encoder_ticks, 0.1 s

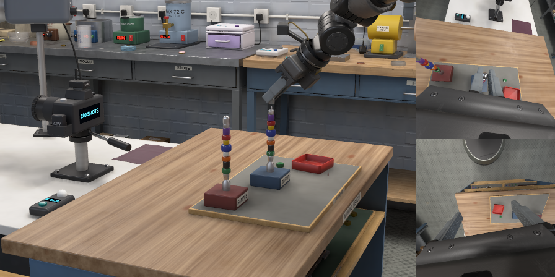R joints 161 1 -141 102 -26 61 -166, 450 -82 386, 0 0 -100, 0 100 0, 110. L joints 115 19 -122 88 -39 -11 -39, 733 117 217, 67 -23 -71, -32 -95 0, 13. Torso joints 754. Camera 486 1609 517, 25 -94 -25, -97 -25 -1
3877,2055,441,3209,1754,2737,161,110,3351,2265,659,3044,1610,1925,1610,13,754

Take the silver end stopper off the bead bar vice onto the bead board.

3877,2054,442,3209,1754,2737,161,110,3363,2278,661,3041,1606,1942,1599,0,754
